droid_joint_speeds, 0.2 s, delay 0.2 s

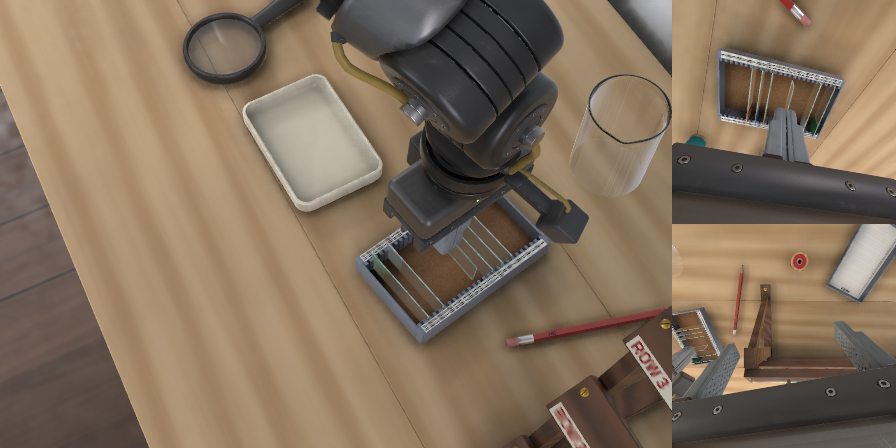R joints 117 29 -112 86 -84 24 145, 574 -271 997, 0 0 -100, -1 -100 0, 110. L joints 105 -11 -116 76 -69 20 -96, 526 -30 858, 1 6 -100, -100 6 0, 0. Torso joints 653. Camera 208 -283 1587, 31 38 -87, 76 -65 -2

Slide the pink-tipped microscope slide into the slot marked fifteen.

[0.00, -0.01, 0.00, -0.01, 0.00, 0.00, -0.01, 0.00, -0.03, 0.01, -0.01, 0.00, 0.02, -0.03, 0.00, 1.00, 0.000]
